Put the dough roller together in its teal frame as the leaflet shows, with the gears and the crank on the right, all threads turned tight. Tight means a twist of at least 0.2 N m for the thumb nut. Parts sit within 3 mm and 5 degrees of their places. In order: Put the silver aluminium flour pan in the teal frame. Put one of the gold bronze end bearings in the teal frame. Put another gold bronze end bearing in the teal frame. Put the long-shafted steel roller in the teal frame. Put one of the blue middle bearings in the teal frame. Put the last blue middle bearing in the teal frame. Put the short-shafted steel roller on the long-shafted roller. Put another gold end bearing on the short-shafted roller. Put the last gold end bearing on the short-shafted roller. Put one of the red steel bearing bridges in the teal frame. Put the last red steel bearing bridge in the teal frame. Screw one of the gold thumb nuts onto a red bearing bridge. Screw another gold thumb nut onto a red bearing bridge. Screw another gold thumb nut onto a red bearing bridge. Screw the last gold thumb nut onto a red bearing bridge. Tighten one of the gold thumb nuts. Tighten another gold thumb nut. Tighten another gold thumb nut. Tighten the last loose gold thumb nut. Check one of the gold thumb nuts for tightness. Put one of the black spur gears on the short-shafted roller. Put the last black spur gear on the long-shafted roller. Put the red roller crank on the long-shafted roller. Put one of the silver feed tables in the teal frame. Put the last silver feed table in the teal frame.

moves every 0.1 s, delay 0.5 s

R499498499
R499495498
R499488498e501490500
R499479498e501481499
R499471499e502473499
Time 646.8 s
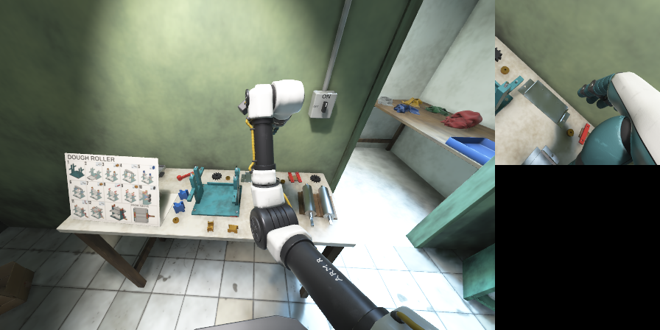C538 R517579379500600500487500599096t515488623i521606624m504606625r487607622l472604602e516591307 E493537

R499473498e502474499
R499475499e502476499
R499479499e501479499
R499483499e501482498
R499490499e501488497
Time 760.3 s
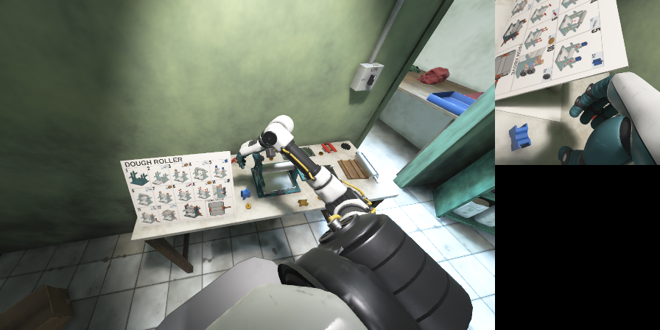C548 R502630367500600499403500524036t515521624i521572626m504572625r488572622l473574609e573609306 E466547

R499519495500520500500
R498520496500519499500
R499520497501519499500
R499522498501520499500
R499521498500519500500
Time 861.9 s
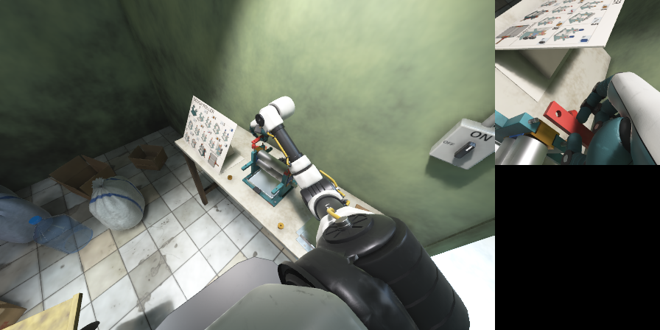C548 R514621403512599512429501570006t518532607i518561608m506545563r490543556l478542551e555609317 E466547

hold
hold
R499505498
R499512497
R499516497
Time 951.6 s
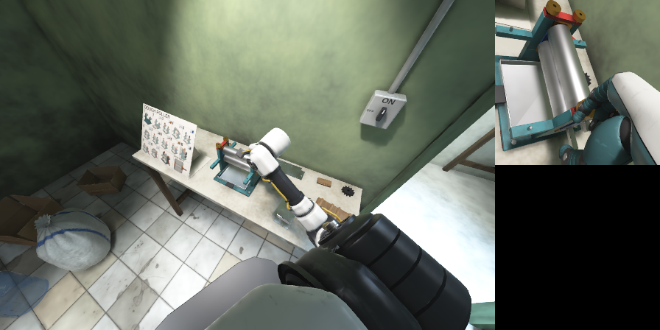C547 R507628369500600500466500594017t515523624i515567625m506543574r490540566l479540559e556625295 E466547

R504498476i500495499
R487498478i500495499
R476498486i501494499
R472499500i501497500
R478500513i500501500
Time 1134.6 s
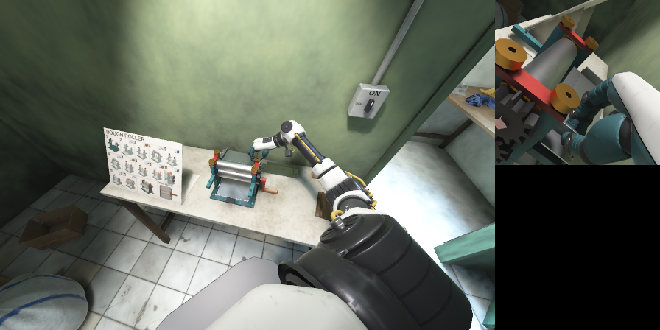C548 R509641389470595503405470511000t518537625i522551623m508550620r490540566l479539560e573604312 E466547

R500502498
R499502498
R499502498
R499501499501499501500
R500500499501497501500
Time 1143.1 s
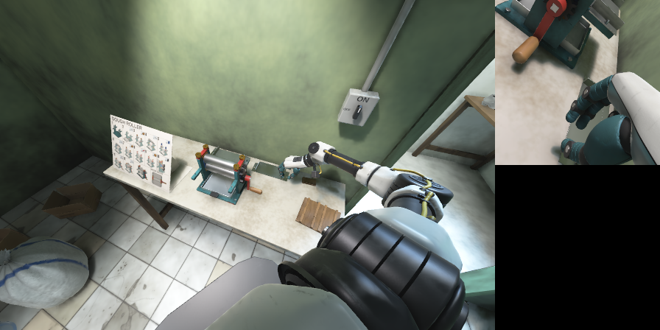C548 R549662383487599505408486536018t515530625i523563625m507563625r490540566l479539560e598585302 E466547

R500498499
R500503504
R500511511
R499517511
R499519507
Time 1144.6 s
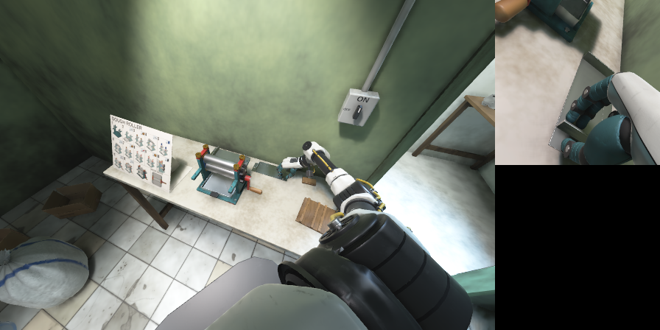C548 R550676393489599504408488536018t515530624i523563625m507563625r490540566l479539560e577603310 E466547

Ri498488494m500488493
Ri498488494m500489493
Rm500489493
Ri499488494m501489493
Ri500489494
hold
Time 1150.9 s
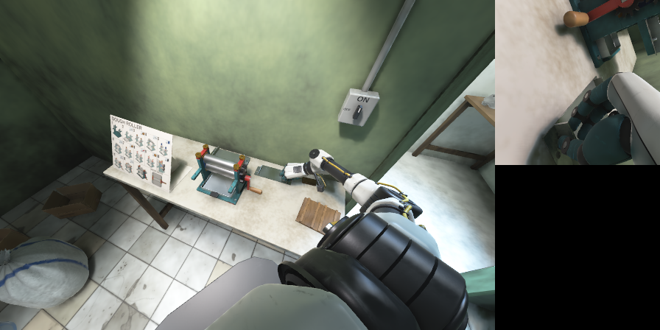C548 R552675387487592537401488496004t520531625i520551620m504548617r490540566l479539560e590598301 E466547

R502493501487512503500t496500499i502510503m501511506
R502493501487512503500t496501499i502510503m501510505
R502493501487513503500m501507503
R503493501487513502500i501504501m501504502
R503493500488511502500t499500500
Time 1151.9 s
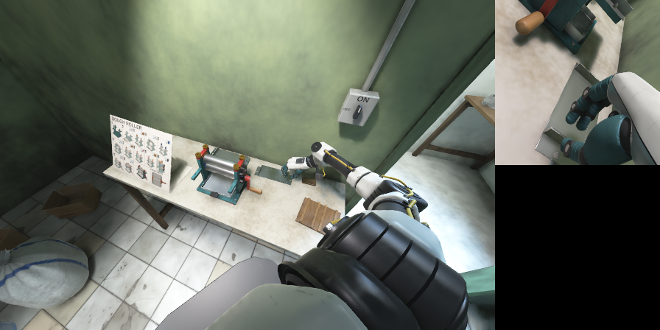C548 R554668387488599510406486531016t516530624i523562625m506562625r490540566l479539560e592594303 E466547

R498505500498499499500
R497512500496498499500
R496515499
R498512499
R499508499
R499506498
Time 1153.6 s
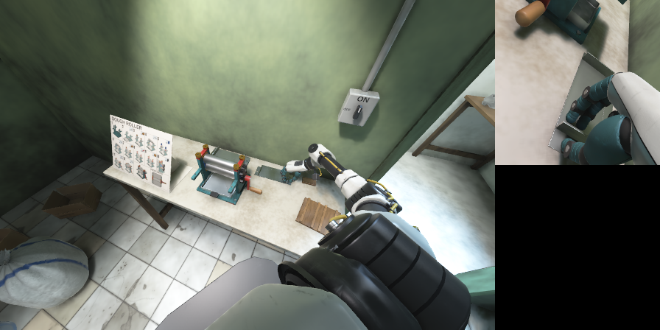C548 R554676387487599501407488534017t515530625i523562625m506562625r490540566l479539560e583601306 E466547

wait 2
Rt500506500i500496500m500496500
hold
R499499499m500495500
Rt500505500i500496500m500495500
Rt500505500i500496500m500495500
Rt500505500i500496500m500495500
Ri500496500m501500500
Rt500501499i500495500m500501499
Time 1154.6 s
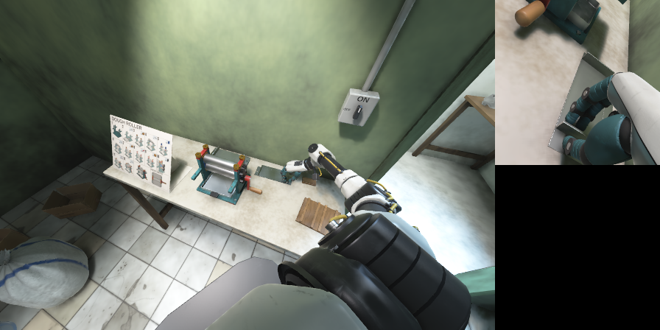C548 R554676387487599501407488534010t515535625i524560625m506559625r490540566l479539560e583601306 E466547

Rt501510497i499497499m499495498l500500499
Rt502521491i498492496m499489495r500500497l500500497
Rt504532485i496487493m499485493l501500497
Rt504529486i497485493m499485492r500500497
Rt503520489
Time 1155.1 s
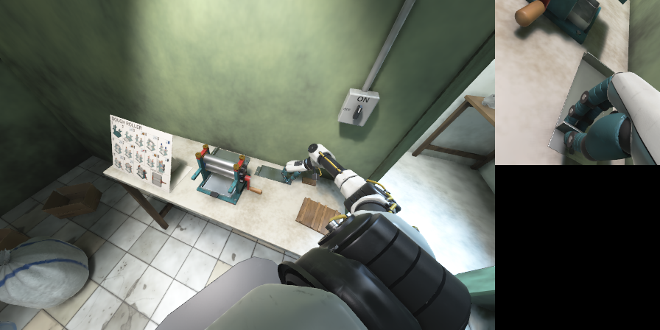C548 R554676387487599501407488534001t515539625i524555625m507555626r490540566l479539560e583601306 E466547

Rt503521489
Ri496487494
Rt504524489m500488493
hold
Ri497489495
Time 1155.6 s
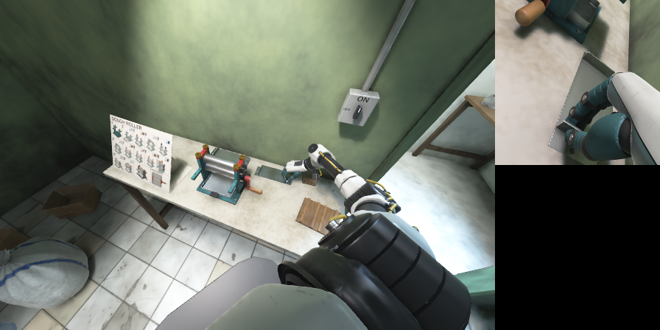C548 R554676387487599501407488534000t515542624i523554625m508554625r490540563l479539557e583601306 E466547

hold
hold
hold
R500491499
R500483499
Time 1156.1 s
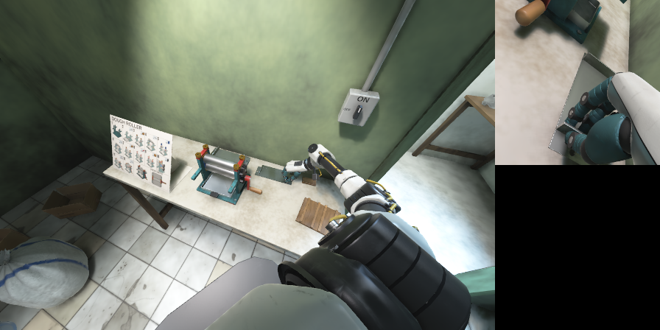C548 R554676387487599501407488534000t514540624i523552624m502552624r490540563l479539557e583601306 E466547

R500475498
R498470497
R493465494
R488465492
R490476493
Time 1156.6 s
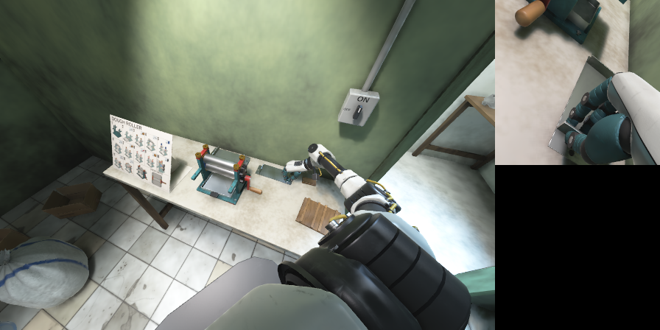C548 R554675387487599501407488534000t514540624i522553625m501552624r490540563l479539557e584601306 E466547

R495489496
hold
hold
hold
hold
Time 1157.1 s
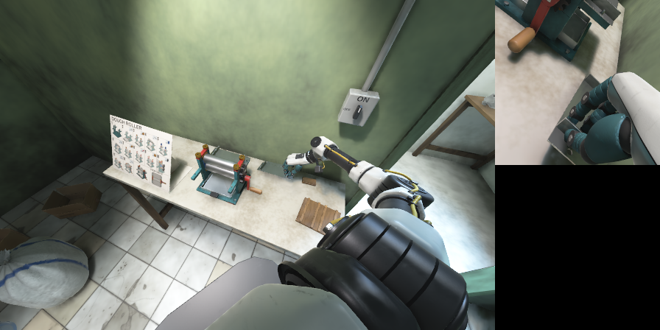C548 R552661385488599501407488534000t516541623i522555625m501551624r490540563l479539557e594589304 E466547

R496497492499504507500
R492496487497508514500
R491494487497510517500
R491491492497510517500
R489487498497510517500
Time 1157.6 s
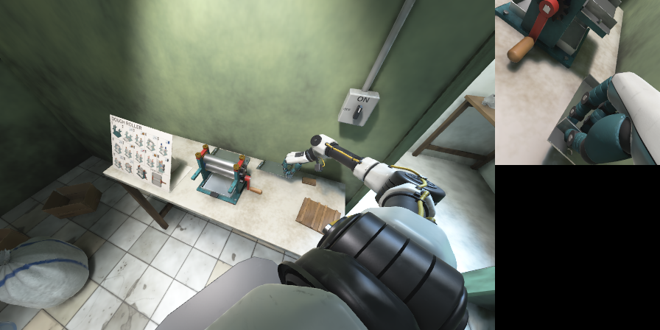C548 R551659384488599501407488534000t516542623i522555625m501551624r490540563l479539557e596586304 E466547

R485482503498510517500
R478475506499509517500
R473469508499507516500
R467464508500504513500
R464462507501501509500
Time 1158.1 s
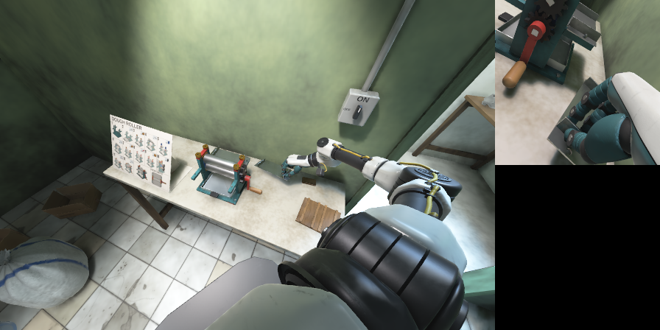C548 R547657380467594499416471546000t517542623i522556626m501551624r490540563l479539557e599580303 E466547

R462462504503497506500
R461463502503495504500
R460464499504494502500
R460464495505493500500
R460465490506491498500
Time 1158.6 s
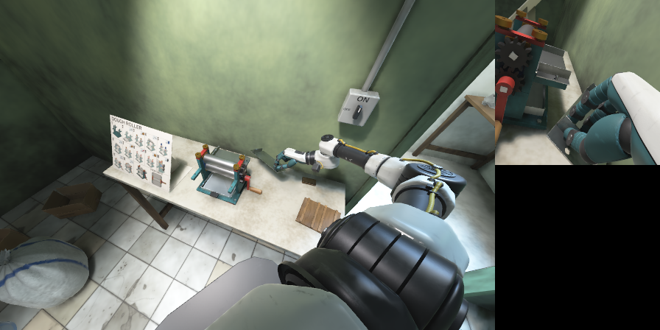C548 R535644383443582503434452558000t518542623i522557626m502550624r490540563l479539557e600578304 E466547

R460467486506490497500
R460471479507489496500
R461475472507489495500
R464480465508489494500
R466486461509489495500
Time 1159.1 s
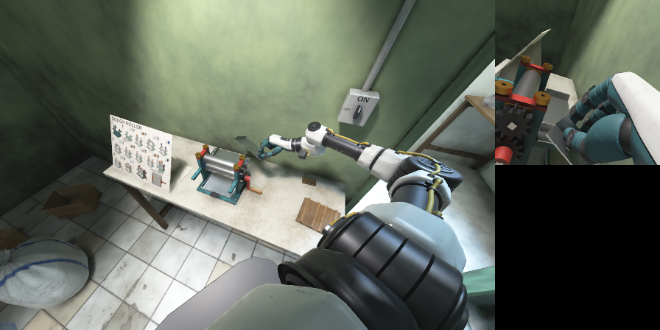C548 R515626384438579502432446550000t518542623i522557626m502550624r490540563l479539557e598576307 E466547

R468492457509489495500
R469498455509489494500
R469506456509489494500
R470514461508491496500
R473526472506494496500
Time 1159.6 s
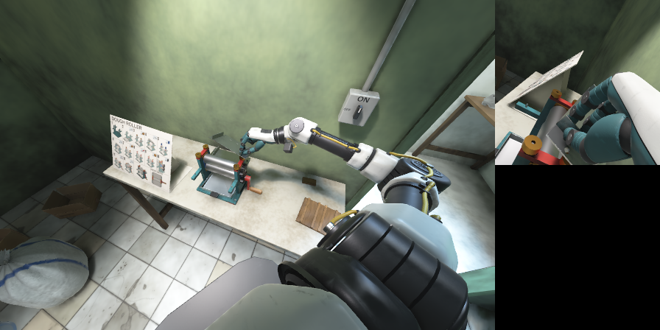C548 R496613372445584500420448529000t518542623i522557626m502550624r490540563l479539557e596580308 E466547

R478536483504496496500
R488542494502499496500
R497542502501502497500
R503536506500503497500
R504527506500503498500
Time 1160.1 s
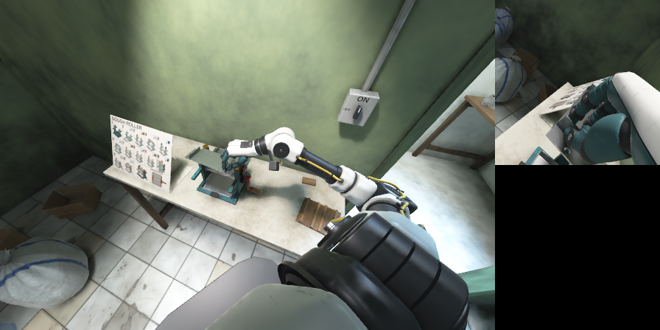C548 R481614350454589503412454506000t518542623i522557626m502550624r490540563l479539557e587601303 E466547

R503515503
R500504501
hold
hold
hold
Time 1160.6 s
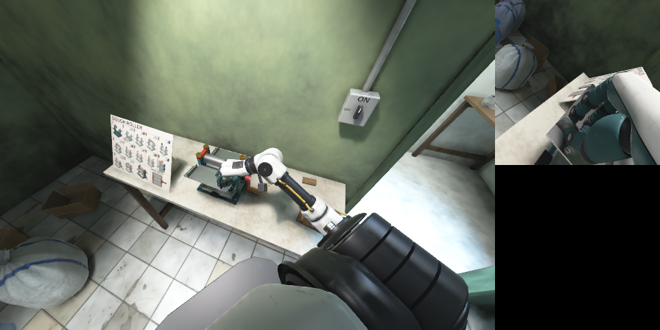C548 R477635348460591506409459504000t518542623i522557626m502550624r490540563l479539557e570622290 E466547

hold
R501501504502498500500
R504503509504496501500
R505504511504495502500
R505503511504495503500
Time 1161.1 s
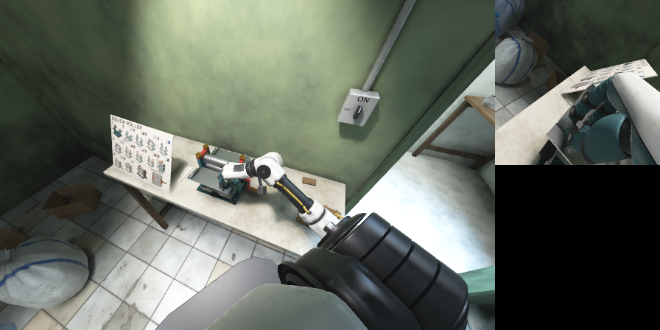C548 R478639349461592506408460505000t518542623i522557626m502550624r490540563l479539557e569623288 E466547

R502501507
R500499502502499501500
hold
hold
hold
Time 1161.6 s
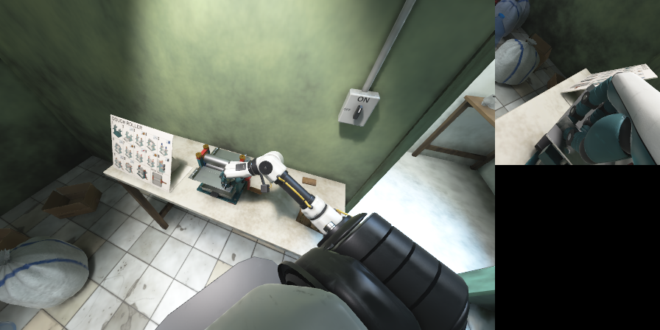C548 R479641353459591508409459498000t518542623i522557626m502550624r490540563l479539557e570621291 E466547

R499499499500500500500
R499500499499501499500
R499501499
R499501499
R499502499501500501500
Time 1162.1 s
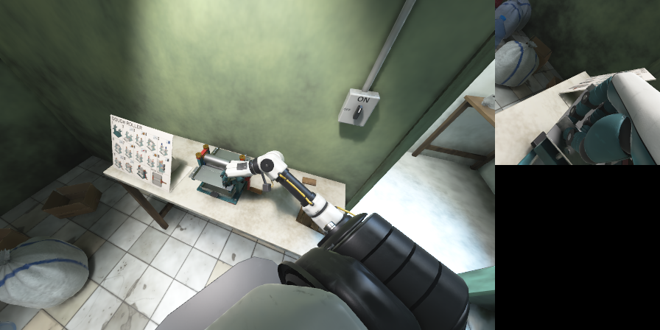C548 R480641354458590509409458496000t518542623i522557626m502550624r490540563l479539557e571620292 E466547

R499503499
R500503499
R499502499
R499501499500501500500
R499501500500503501500
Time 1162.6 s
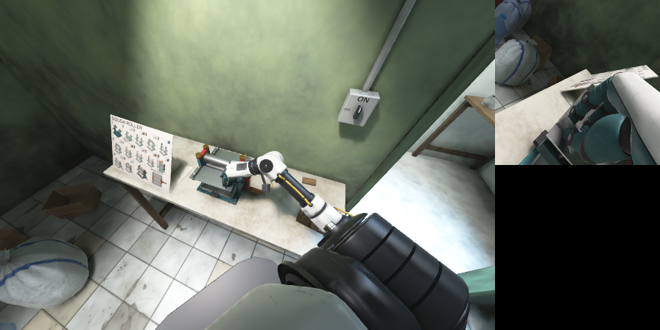C548 R480643354459591508409459497000t518542623i522557626m502550624r490540563l479539557e570620292 E466547

R499500500501504501500
R499499499501505500500
R499498499500505500500
R499498500500505500500
R499498500501505500500
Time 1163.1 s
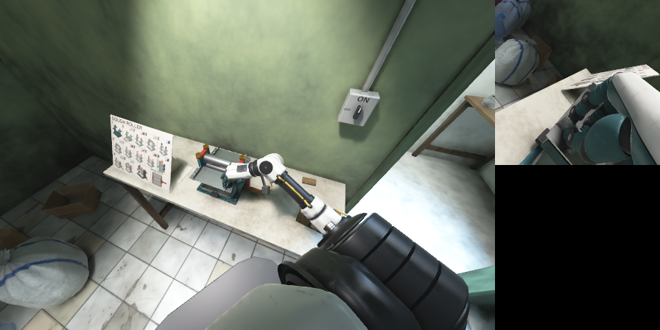C548 R480645354458590509409458498000t518542623i522557626m502550624r490540563l479539557e570621291 E466547

R499498500501505500500
R499498500500504500500
R498499500499501498500
R498499500499499497500
hold
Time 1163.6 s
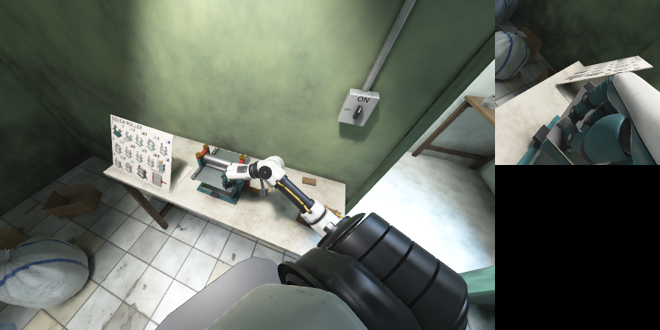C548 R480645355459590513409458505000t518542623i522557626m502551624r490540563l479539557e570622288 E466547

hold
hold
R499499500500500500500t500511496i499492497m502494497
Rt500499500i500499500m500499500
Rt500498500i500502500m499502500
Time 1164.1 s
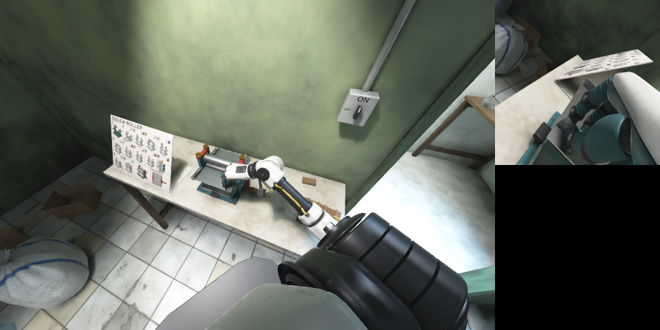C548 R480645355462592513408461508000t518542623i522556626m501551624r490540563l479539557e568624287 E466547

Rt500496500i500504500m499504500
Rt500496500i500505500m499505500
Rt499496500m499504500
Rt498495501i500502500m501503500r500500501l500500501
Rt498495501m501502500
R499499499t498495501
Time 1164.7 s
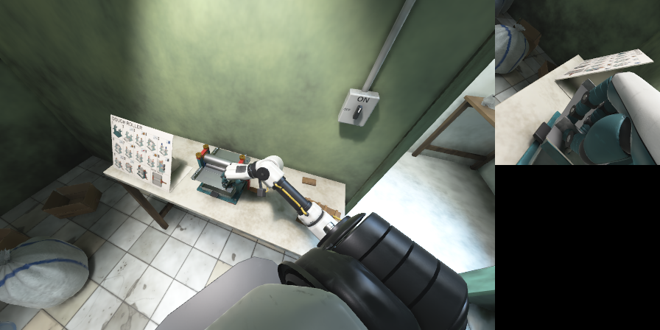C548 R480645355462592513408461508000t518540623i523558626m501553625r490540563l479539557e568624287 E466547

R498499499t499495501
R498497498t499495501
R498496498t499495501
R499492497
R502487496
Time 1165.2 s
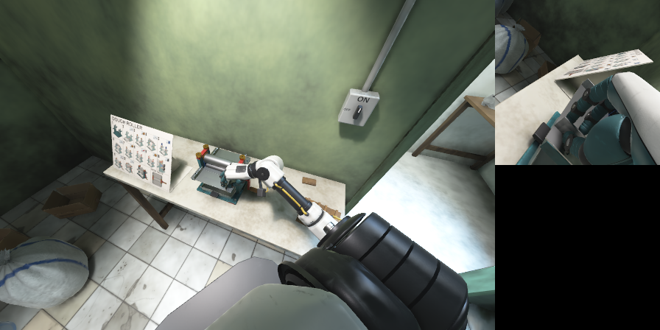C548 R480645355462592513408461508007t517538623i523562626m501558625r490540563l479539558e568624287 E466547

R506480494t500500501m501501500
R508474492i501499499m502502500r500500501l500500501
R506476492t499501500m503502500r500500502
R502487495t499500500l500500501
R499496498m502501500l500500501
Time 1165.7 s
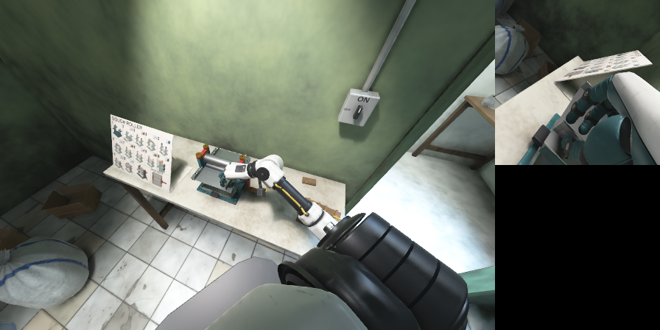C548 R479643354462592513408461508013t516533624i522562626m501558625r490540564l479539558e568624287 E466547

Rm502501500
hold
hold
hold
hold
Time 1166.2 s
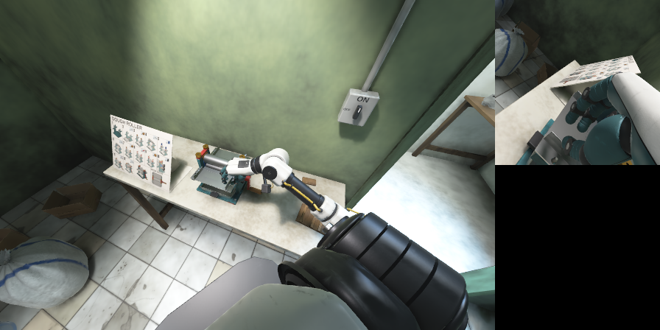C548 R482634351462592513408461508013t515533624i523561625m504560625r490540565l479539559e577617290 E466547

R499499500
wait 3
R503483505497505496500t500487500i500512500m500512500
R508466511495511492500t500475500i500520501m500523501
R512459517494514490500t500474500i500526501
R515463520493515490500i500518500m500517500
R518467525493515490500
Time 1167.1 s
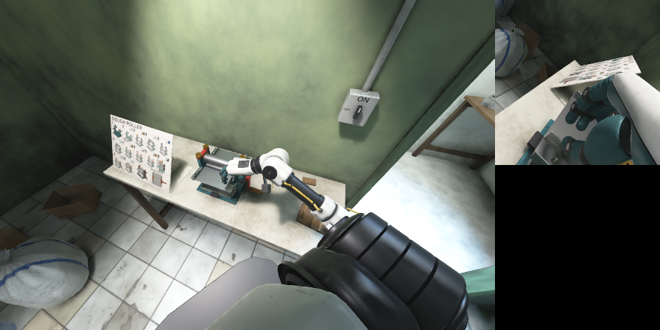C548 R482634351462592513408461508013t515533624i523561625m506561625r490540565l479539559e577617290 E466547

R520471527494514490500
R523475530494514490500t500499500m500502500
R524476532494514490500
R525477534494515490500
R524480532494514491500
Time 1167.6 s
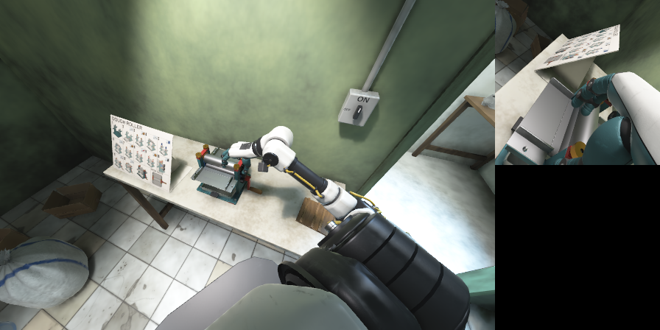C548 R489619359478597510408476530066t515506625i524588626m506586626r490540566l479539559e579610300 E466547

R515487520496509494500
R505494506499503497500
R500498499
hold
hold
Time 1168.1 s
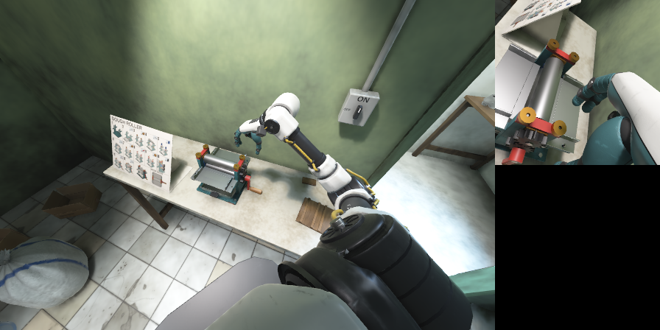C548 R502607375496600502416496555070t515504625i524589625m506589626r490540566l479539559e574602313 E466547

R507518495502506500500
R514537491505513501500
R519547488507515501500
R519546486508513502500
R517545485508509504500
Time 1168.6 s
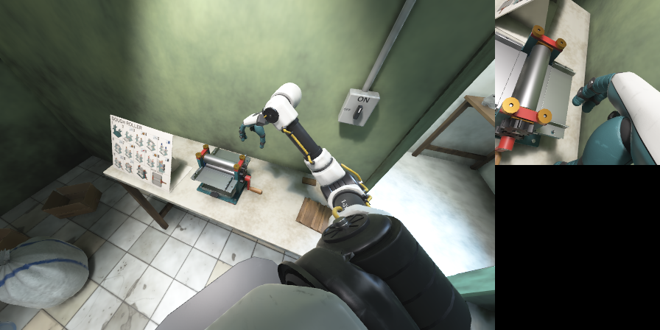C548 R505605379500600500419500559070t515504625i524589625m506589626r490540566l479539559e569601317 E466547

R513544483508505505500
R508544482508500507500
R505544481507497508500
R502539482505495508500
R499530485504495507500
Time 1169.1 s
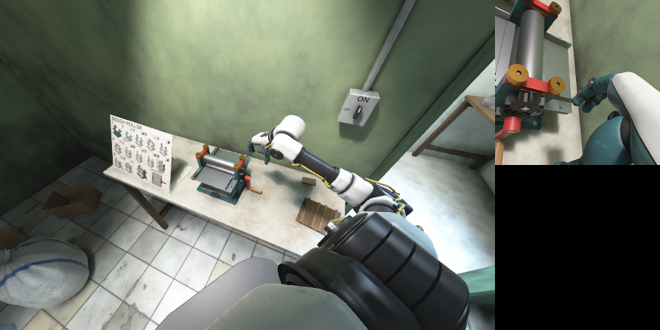C548 R513625375499600510433492574070t515504625i524589625m506589626r490540566l479539559e587599304 E466547

R497524488503495507500
R497520490501495506500
R497512494
R498504498500499501500
hold
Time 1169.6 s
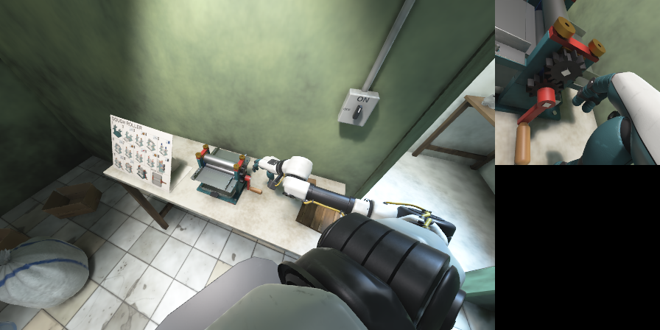C548 R517646366486597521434475571070t515504625i524589625m506589626r490540566l479539559e599597287 E466547

hold
hold
R497498501
R495498502
R493498502
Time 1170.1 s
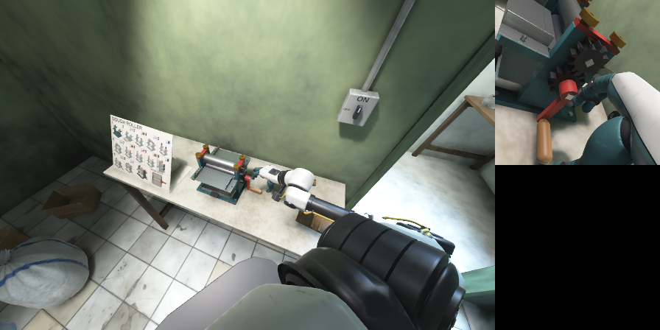C548 R516653363478595522432469566070t515504625i524589625m506589626r490540566l479539559e598603280 E466547

R494498501
R495499501
R496499501
R497499501
hold
hold
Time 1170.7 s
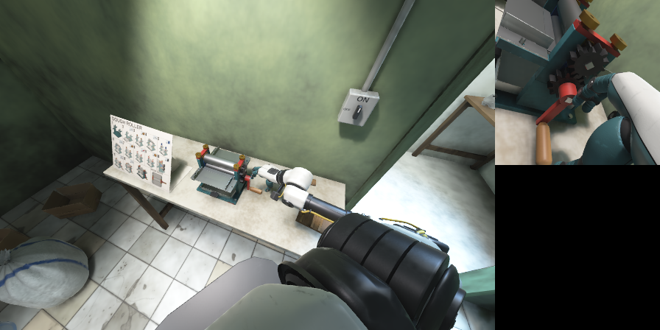C548 R514653364478595522432469566070t515504625i524589625m506589626r490540566l479539559e596605280 E466547

R504497499499501499500
R509493500499502498500i500502500
R509480507499504495500i500501500
R504466514499506492500
R497457520497507490500
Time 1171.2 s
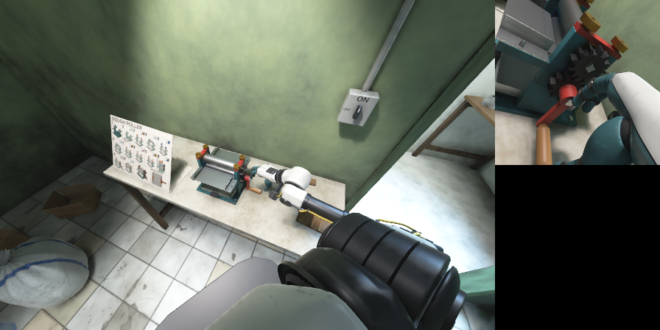C548 R514653364478595522432469566069t515504625i523588625m506589626r490540566l479539559e595607279 E466547

R492455521494506490500
R488453519492502492500
R485453516491497494500
R482452514492493495500
R480452512493489496500
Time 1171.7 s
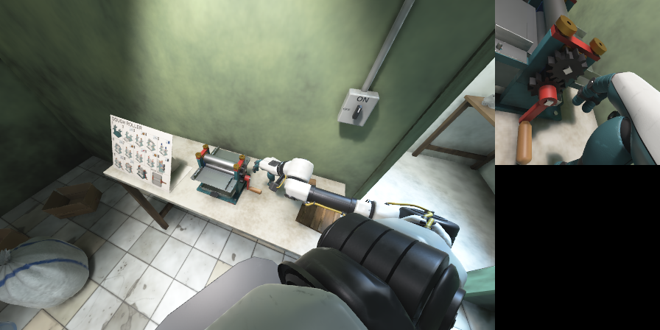C548 R517643368487597521434476571070t515504625i524590625m506589626r490540566l479539559e600597287 E466547

R478451511493486497500
R480453509493485498500
R487469505496490499500
R495486501499496500500
R500497499
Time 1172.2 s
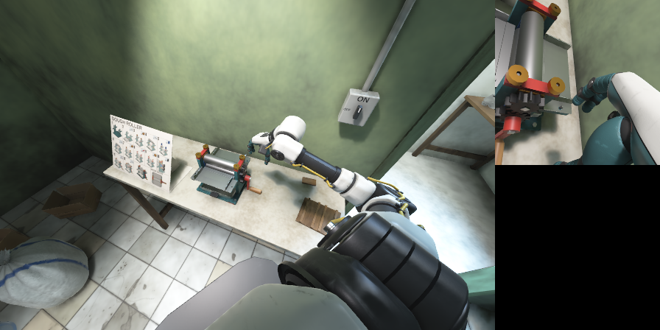C548 R511620376499600507430494571070t515504625i524590625m506589626r490540566l479539559e589598304 E466547

hold
hold
hold
hold
R498498499
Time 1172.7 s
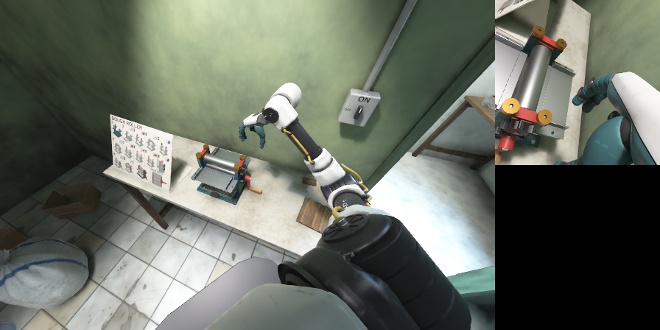C548 R505605379500600500419500559070t515504625i524590625m506589626r490540566l479539559e570601316 E466547

R498498499
hold
hold
hold
hold
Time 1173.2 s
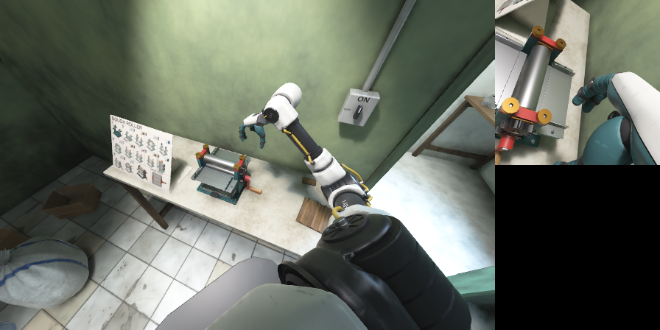C548 R505605379500600500419500559070t515504625i524590625m506589626r490540566l479539559e570601317 E466547

hold
hold
hold
hold
hold
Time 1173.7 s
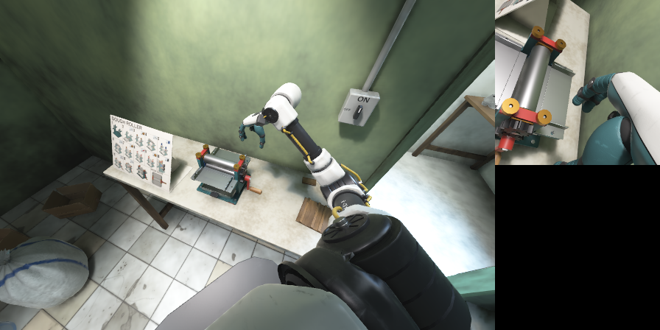C548 R505605379500600500419500559070t515504625i524590625m506589626r490540566l479539559e569601317 E466547

hold
hold
hold
hold
hold
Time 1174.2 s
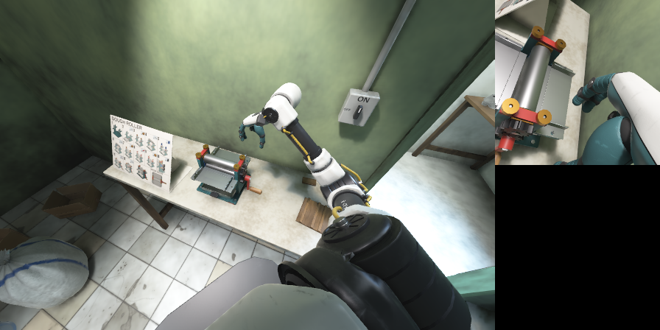C548 R505605379500600500419500559070t515504625i524590625m506589626r490540566l479539559e569602317 E466547

done
